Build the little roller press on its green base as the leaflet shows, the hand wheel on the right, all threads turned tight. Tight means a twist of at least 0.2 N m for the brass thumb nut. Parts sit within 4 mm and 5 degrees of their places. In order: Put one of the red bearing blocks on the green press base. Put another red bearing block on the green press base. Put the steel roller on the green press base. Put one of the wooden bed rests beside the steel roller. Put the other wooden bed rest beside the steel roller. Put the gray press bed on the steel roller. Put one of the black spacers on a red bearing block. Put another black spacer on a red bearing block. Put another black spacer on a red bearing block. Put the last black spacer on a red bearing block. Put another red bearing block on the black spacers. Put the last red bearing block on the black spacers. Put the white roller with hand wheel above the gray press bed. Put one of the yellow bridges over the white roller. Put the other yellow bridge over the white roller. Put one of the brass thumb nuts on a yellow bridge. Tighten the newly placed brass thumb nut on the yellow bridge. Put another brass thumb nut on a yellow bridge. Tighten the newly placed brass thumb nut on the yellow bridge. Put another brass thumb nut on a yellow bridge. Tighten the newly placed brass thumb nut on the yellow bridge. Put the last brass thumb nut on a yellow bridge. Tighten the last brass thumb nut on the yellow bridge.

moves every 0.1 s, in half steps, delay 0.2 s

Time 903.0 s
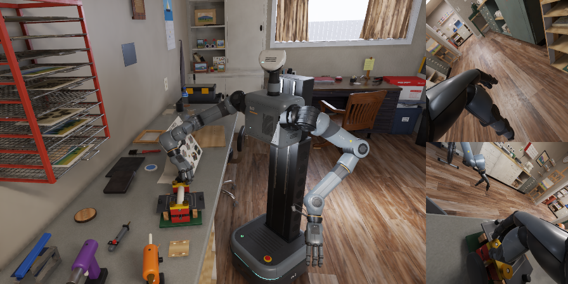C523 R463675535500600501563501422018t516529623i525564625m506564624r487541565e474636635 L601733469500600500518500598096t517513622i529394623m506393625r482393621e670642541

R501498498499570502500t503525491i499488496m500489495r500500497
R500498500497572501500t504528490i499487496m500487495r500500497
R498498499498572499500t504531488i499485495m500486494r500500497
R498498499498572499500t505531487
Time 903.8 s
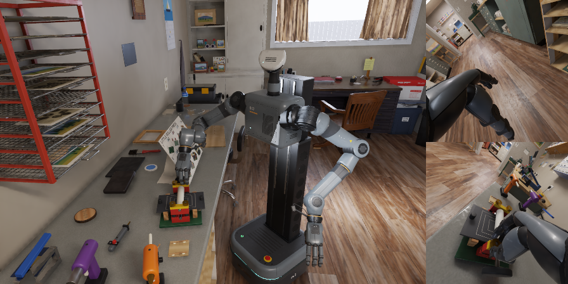C523 R464675534500600501465500406016t516531623i525563625m506565625r487541558e482646644 L601733469500600500518500598096t517513622i529394623m506393625r482393621e670642541

R495498501500574500500
R496498502501574503500
R496498502501572503500
R495498504500572500500
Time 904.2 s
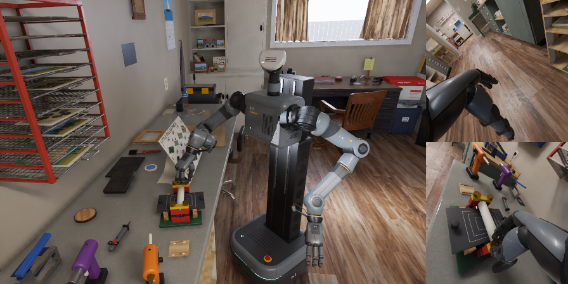C523 R464675534500600500417500445016t515532623i525562624m506566625r486542556e486653635 L601733469500600500518500598096t517513622i529394623m506393625r482393621e670642541

R497498505500562500500
R497498505502536501500 L499498502
hold
R500498504498492499500 B500500500
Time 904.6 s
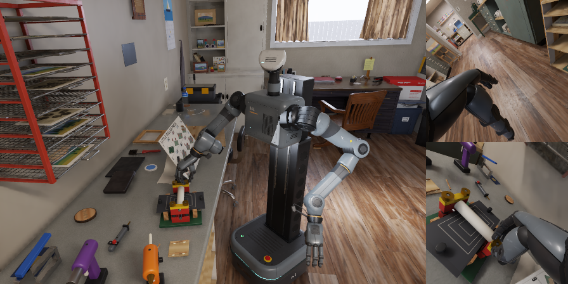C523 R464675533500600499402499482015t513532622i525561624m506567625r486542556e489657624 L601733469500600500518500598096t517513622i529394623m506393625r482393621e670642541

L501498503
hold
hold
hold
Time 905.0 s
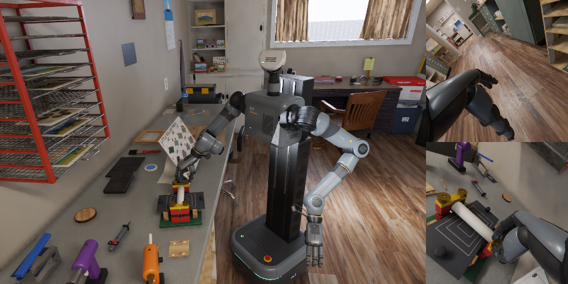C523 R464675533500600498402499480015t513532623i525561624m506567625r486542556e489657625 L601733469500600500518500598096t517513622i529394623m506393625r482393621e670642541

R501500503500500500500
hold
hold
hold
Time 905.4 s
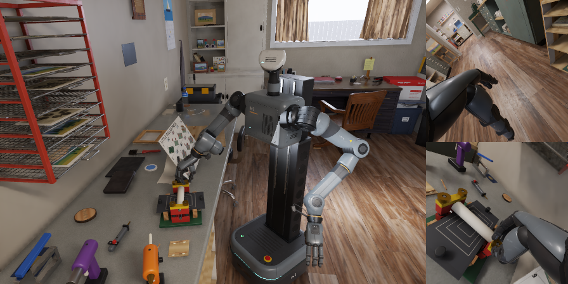C523 R464675533499600498402499480015t513532622i525561624m506567625r486542556e489657625 L601733469500600500518500598096t517513622i529394623m506393625r482393621e670642541

Rt504518494i499492497m500489496
Rt501503499i500499499m500498499
Rt500499500i500501500m500501500
Rt500499500i500501500m500501500
Rt501499500i500502500m500501500
R500500500t501498500i500502500m500502500
Rt502493500i501507500m500505499r500499503
Rt502494500i501507500r500498506
Rt502496501m500501500r500498508
